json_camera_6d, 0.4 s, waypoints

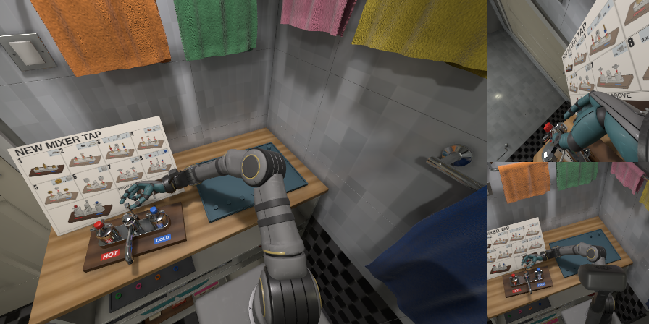R -353 127 594, -45 66 -61, -89 -31 33, 18, tips 13 18 104, 13 61 105, 5 36 62. Base. Camera 623, 0 -72 -69
{"arm": {"position": [-0.353, 0.127, 0.594], "rotation": [-0.025, -0.688, -0.725, -0.893, -0.311, 0.326], "gripper": 0.018, "thumb": [0.013, 0.018, 0.104], "index": [0.013, 0.061, 0.105], "middle": [0.005, 0.036, 0.062]}, "base": [0.000, 0.000, 0.000]}

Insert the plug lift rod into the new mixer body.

{"arm": {"position": [-0.322, 0.050, 0.563], "rotation": [-0.220, -0.323, -0.921, -0.896, -0.306, 0.321], "gripper": 0.018, "thumb": [0.013, 0.018, 0.104], "index": [0.012, 0.060, 0.105], "middle": [0.005, 0.037, 0.062]}, "base": [0.000, 0.000, 0.000]}
